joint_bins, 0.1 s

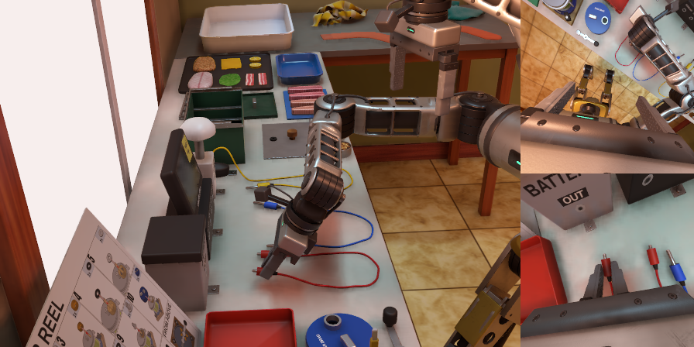R joints 91 32 -92 93 -119 89 -89, 560 -171 41, 43 -24 -87, -49 -87 0, 15. L joints 154 -7 -114 50 157 -111 56, 338 -47 398, 0 0 -100, 0 -100 0, 110. Torso joints 323. Base. Camera 909 698 769, -32 -81 -49, -92 39 -4

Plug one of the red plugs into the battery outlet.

128 126 129 117 129 121 114 0 128 128 128 128 128 128 128 255 128 128 128 128
